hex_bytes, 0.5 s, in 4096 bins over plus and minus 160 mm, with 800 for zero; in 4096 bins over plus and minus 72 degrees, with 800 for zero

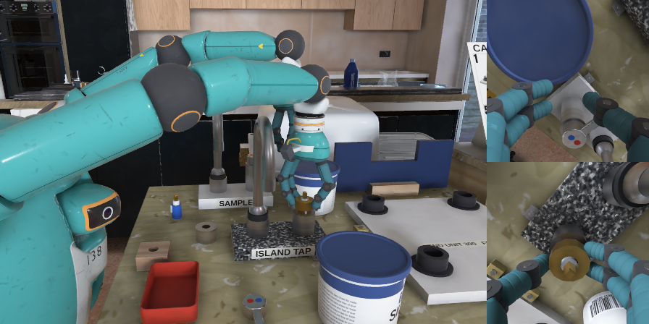R 126 306 726, 0 100 0, -78 0 62, 31, tips 0 -24 145, 12 24 147, -12 24 147. L 107 238 925, 0 100 0, -64 0 -77, 29, tips 0 23 146, 12 -23 147, -12 -23 147. Base. Camera 1395, 0 30 96, 100 0 0

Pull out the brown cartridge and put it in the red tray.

7FA8047EA7FA7FA1D3E128008118048007ED7F98007EE7FA800800800800800800C37800800800800800800800800800800800800
